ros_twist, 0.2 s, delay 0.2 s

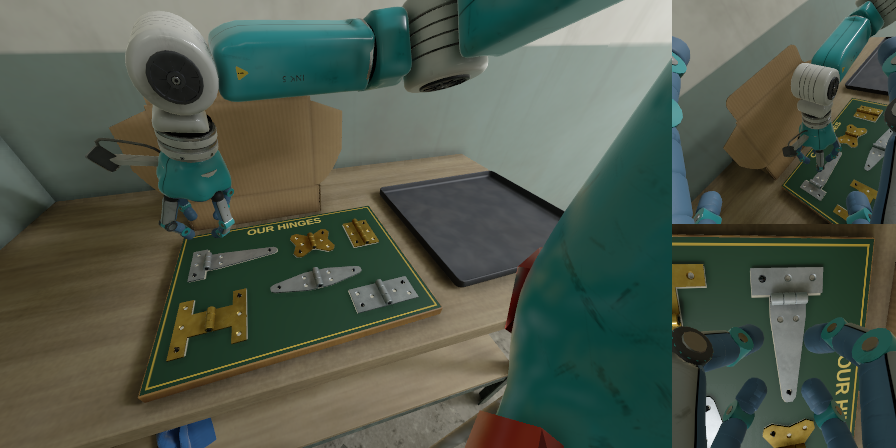R 484 -141 131, 27 8 -96, 26 -97 -1, 37, tips 0 -25 124, 25 0 123, 0 25 123, -25 0 123. L 379 83 459, 30 -94 -17, -86 -35 37, 126, tips 0 73 123, 73 0 123, 0 -73 123, -73 0 123. Base. Head -47 38. Camera 135 -63 361, 54 -57 -62, -73 -68 0

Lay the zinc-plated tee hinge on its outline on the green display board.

right_twist: {linear: {x: -0.046, y: -0.015, z: 0.042}, angular: {x: 0.04, y: 0.01, z: -0.01}}
right_gripper: {position: 0.037}
right_thumb: {thumb_x: 0.000, thumb_y: 0.000, thumb_z: 0.000}
right_index: {index_x: 0.000, index_y: 0.000, index_z: 0.000}
right_middle: {middle_x: 0.000, middle_y: 0.000, middle_z: 0.000}
right_ring: {ring_x: 0.000, ring_y: 0.000, ring_z: 0.000}
left_twist: {linear: {x: 0.000, y: 0.000, z: 0.000}, angular: {x: 0.00, y: 0.00, z: 0.00}}
left_gripper: {position: 0.126}
left_thumb: {thumb_x: 0.000, thumb_y: 0.000, thumb_z: 0.000}
left_index: {index_x: 0.000, index_y: 0.000, index_z: 0.000}
left_middle: {middle_x: 0.000, middle_y: 0.000, middle_z: 0.000}
left_ring: {ring_x: 0.000, ring_y: 0.000, ring_z: 0.000}
cmd_vel: {linear: {x: 0.000, y: 0.000}, angular: {z: 0.00}}
head: {pan: 0.00, tilt: 0.00}
